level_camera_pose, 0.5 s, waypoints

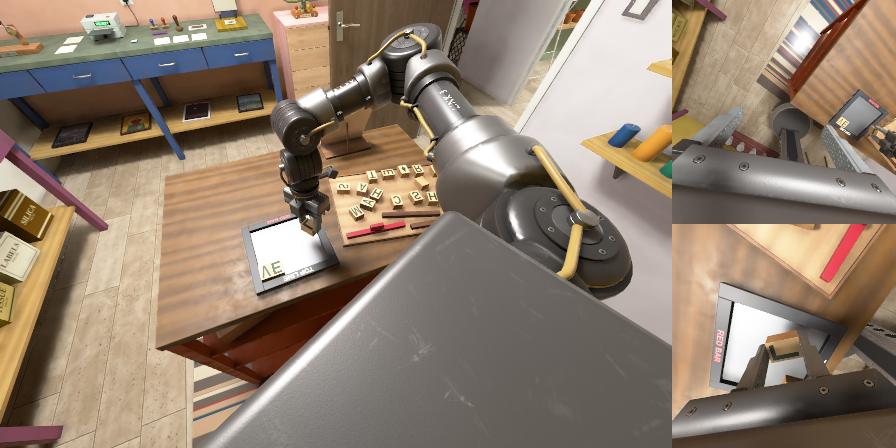R -76 541 422, 0 100 0, 82 0 -57, 42. L -549 177 166, 0 100 1, 73 0 69, 110. Base. Head -43 53. Camera 1491, -1 79 61, 100 1 0
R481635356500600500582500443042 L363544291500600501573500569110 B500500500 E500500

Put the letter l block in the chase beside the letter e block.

R468641335500600500542500409035
